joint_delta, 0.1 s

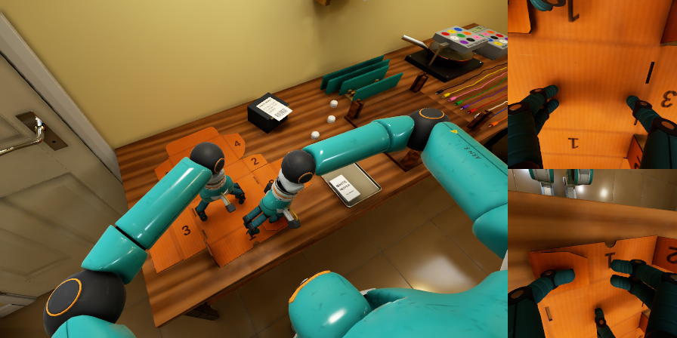R joints 73 51 -70 116 81 -65 -12, 380 -40 20, 1 37 -93, 1 93 37, 45, tips 0 -31 130, 12 31 130, -12 31 130. L joints 82 29 -67 80 78 -89 -26, 492 29 19, 0 -1 -100, 1 100 -1, 100, tips 0 59 146, 12 -57 147, -12 -58 147. Torso joints 481. Base. Camera 188 101 631, 49 -30 -82, -54 -84 -1

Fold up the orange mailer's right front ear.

R501501501500501500498494t500505500i500496500m500496500 L496493493489498503497497t500495501i500502500m500495500 T499 B500500500
